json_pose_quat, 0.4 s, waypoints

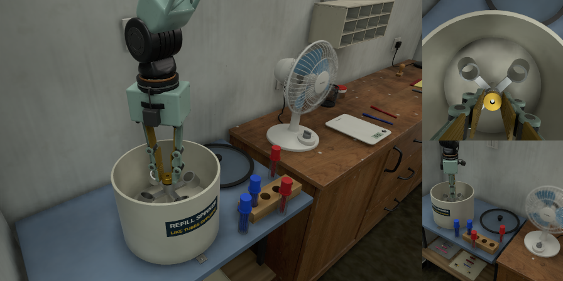R 802 140 194, 1 0 -100, -79 -62 0, 31. Camera 262 418 658, 67 -53 -52, -62 -79 0
{"arm": {"position": [0.802, 0.140, 0.194], "rotation": [0.000, 0.899, -0.437, 0.003], "gripper": 0.031}}

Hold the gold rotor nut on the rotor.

{"arm": {"position": [0.800, 0.140, 0.194], "rotation": [-0.002, 0.702, -0.712, 0.002], "gripper": 0.001}}
